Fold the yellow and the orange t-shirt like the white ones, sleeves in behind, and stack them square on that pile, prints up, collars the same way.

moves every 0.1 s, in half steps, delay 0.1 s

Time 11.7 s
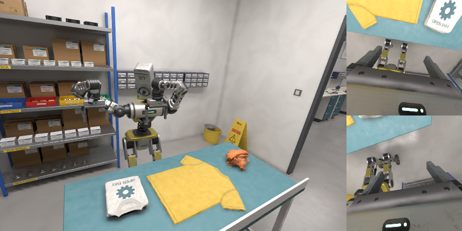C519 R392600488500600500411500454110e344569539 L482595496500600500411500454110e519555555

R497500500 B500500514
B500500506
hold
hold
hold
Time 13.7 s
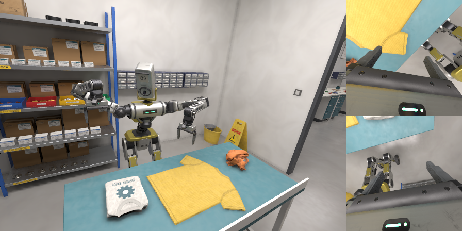C519 R395600486500600500413500451110e347569534 L535643519500600502426499567110e570586581

L526556553497546500500e531548553
L519544546499536499500e522534546
L512532536500528500500e515526536
L507522521500518500500
L504510510500510500500
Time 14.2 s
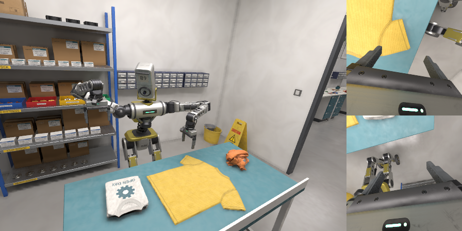C519 R395600486500600500413500451110e347569534 L540655530500600500451500587110e576596593

hold
L500500500
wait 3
R504502502500500497500
R511504503502500493500
R518508505505502487500e497504500
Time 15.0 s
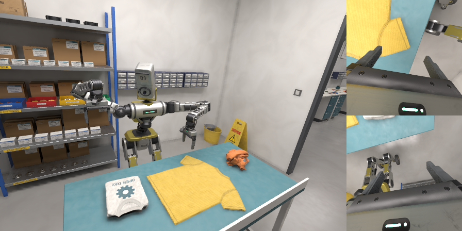C519 R396601486502600500413501451110e346570534 L540655531500600500452500588110e576596593

R525510506507504482500e496506501
R534508509508504476500e493512501
R544508514511504471500e492516500
R552506517515506466500e490516498
R558502517518510461500e490520498
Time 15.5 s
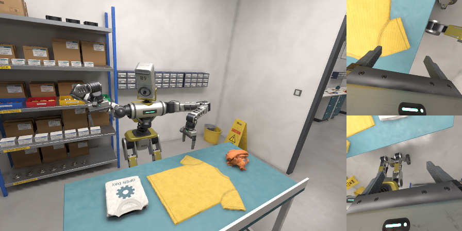C519 R404603489520598507413521455110e345572534 L540655531500600500452500588110e576596593

R565496518521512455500e487524498
R570486519525514451500e487528495
R573474519529516447500e487528495
R575462517535518444500e487530495
R570450513541522444500e489532494
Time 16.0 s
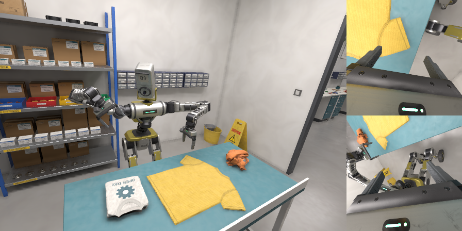C519 R424599494565573523431569478110e341580532 L540655531500600500452500588110e576596593

R565438504548524443500e489536491
R558428494555526442500e492538489
R549420481562526443500e492536489
R539420468569526445500e493536487
R528424451578526448500e495540483
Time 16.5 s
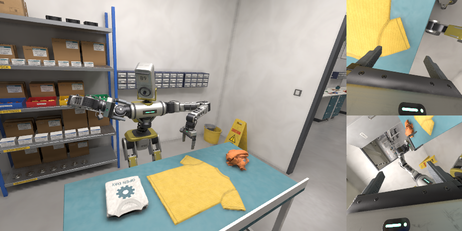C519 R440580493596515525477591533110e339589529 L540655531500600500452500588110e576596593

R518436435586524451500e499540479
R512452422591522457500e500536480
R508476412597520463500e502532482
R509502408603516468500e506530478
R515532408608510474500e508530473
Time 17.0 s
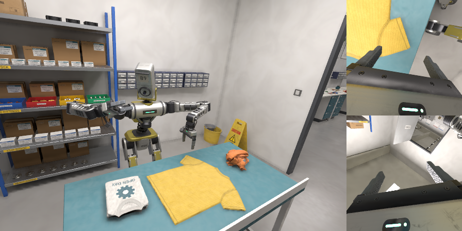C519 R444568475594467497517542589110e339598524 L540655531500600500452500588110e576596593

R524562418611506480500e511530471
R534588434612502487500e512528469
R548614454616496494500
R561638477624490500500
R581660500633484506500
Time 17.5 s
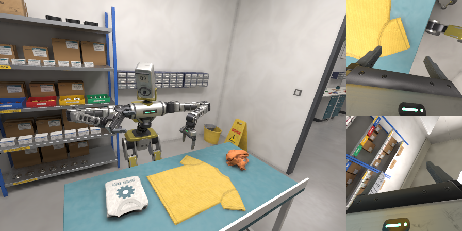C519 R454591455589483458520431570110e344607514 L540655531500600500452500588110e576596593

R592658515629484510500e554534429
R589642520613490517500e565522426
R576620519593496527500e569512431
R560606520578500536500e575508437
R549592525567504541500e576500444
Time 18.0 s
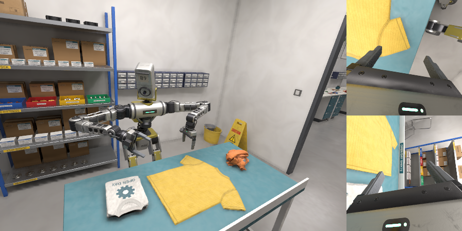C519 R477629459590537477532408476110e362614495 L540655531500600500452500588110e576596593

R538582528557508545500e575494451
R526572530548510548500e573490458
R515562530541514549500e573480463
R506550527534516550500e573478469
R498540524526516550500e567476475
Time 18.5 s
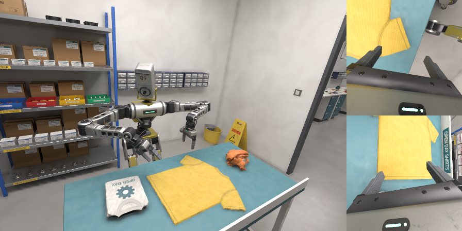C519 R485650467563578498558451435110e382610484 L540655531500600500452500588110e576596593

R492532521519518546500e564472483
R487522515513520543500e554472487
R484512512509518541500e557472490
R484506510505518537500
R486502505502516534500
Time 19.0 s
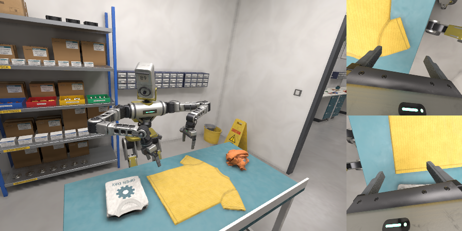C519 R482656472526597503559487420110e398603480 L540655531500600500452500588110e576596593

R484498504499514528500
R486496503498514524500
R490496501498512518500
R493496501500508514500
R493496501498504510500
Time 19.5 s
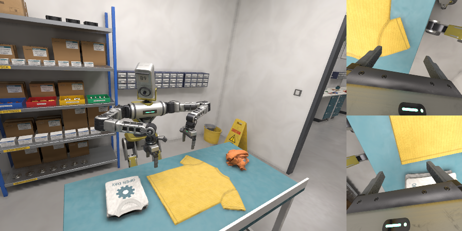C519 R479655472503600501549499413110e406599480 L540655531500600500452500588110e576596593

R497498500498502504500
hold
hold
R501522499500500500484e503500500 L501522499500490500484
R503544494500500500468e504512499 L506544497500480500468
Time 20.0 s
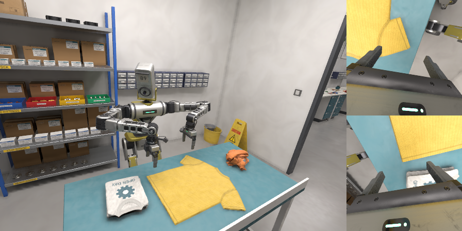C519 R478656472500600500548500412105e406599480 L540655531500600500452500587110e576597593

R503552492 L509552497500476500500
R502552493500498500483 L507550496499476501483
R503552494 L506550497499476501500
R504552493500500500484 L507552499500476500484
R504550493 L506552497500478500500
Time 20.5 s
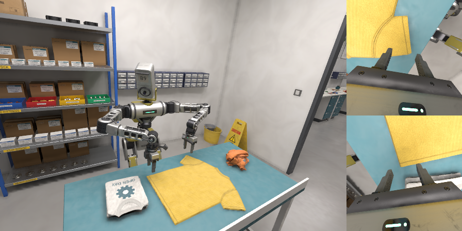C519 R479668471500600500548500412061e408604480 L542668530500600500435500576061e577601592

R502548493 L506548497499480499500
R500538497 L504538499499486499500e499510493
R500528500 L501528499
R500524500 L500524500
R500524500 L501522501
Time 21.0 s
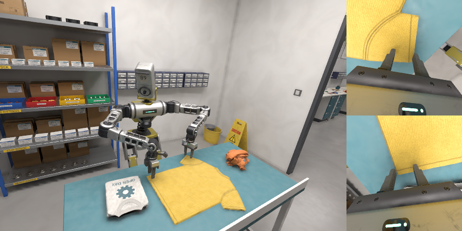C519 R479680470500600500548500412045e410610480 L543680529500600499424500565045e577606590

L500512500
R500502500
hold
hold
R500504500 L500504500
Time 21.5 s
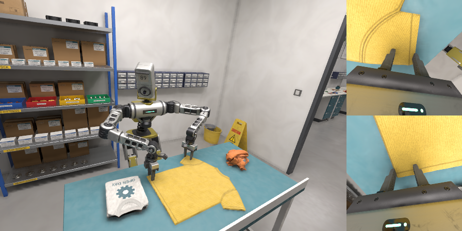C519 R479683470500600500548500412045e410611480 L543683530500600499424501565045e576607590

R500508500 L500506500
R500508500500498500500 L500508500
R500506500 L501508499
R500504500
L500502500
